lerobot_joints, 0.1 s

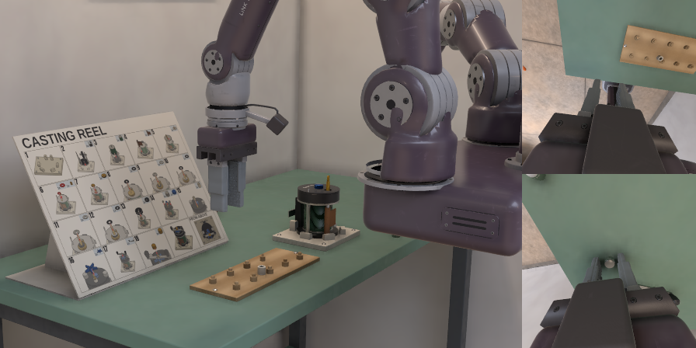R joints 43 55 24 72 1 30 -134, 393 -497 866, -1 1 -100, 100 1 -1, 32. L joints 0 7 33 111 0 29 0, 369 189 1033, 0 0 -100, -1 -100 0, 32. Torso joints 797. Base. Camera -401 1183 1348, 57 -80 -21, -81 -58 1
{"right_j1.pos": 43.0, "right_j2.pos": 54.8, "right_j3.pos": 23.5, "right_j4.pos": 72.4, "right_j5.pos": 0.5, "right_j6.pos": 29.9, "right_j7.pos": -134.0, "right_grip.pos": 34, "left_j1.pos": 0.1, "left_j2.pos": 6.6, "left_j3.pos": 33.5, "left_j4.pos": 110.9, "left_j5.pos": -0.3, "left_j6.pos": 29.1, "left_j7.pos": -0.1, "left_grip.pos": 34, "t1.pos": 797.0, "forward.pos": 0.0, "left.pos": 0.0, "turn_left.pos": 0.0}

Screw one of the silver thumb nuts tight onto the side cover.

{"right_j1.pos": 42.9, "right_j2.pos": 55.4, "right_j3.pos": 23.8, "right_j4.pos": 72.1, "right_j5.pos": 0.3, "right_j6.pos": 29.0, "right_j7.pos": -133.8, "right_grip.pos": 14, "left_j1.pos": 0.0, "left_j2.pos": 6.6, "left_j3.pos": 33.5, "left_j4.pos": 110.9, "left_j5.pos": -0.4, "left_j6.pos": 29.1, "left_j7.pos": -0.1, "left_grip.pos": 34, "t1.pos": 797.1, "forward.pos": -0.1, "left.pos": 0.1, "turn_left.pos": 0.0}
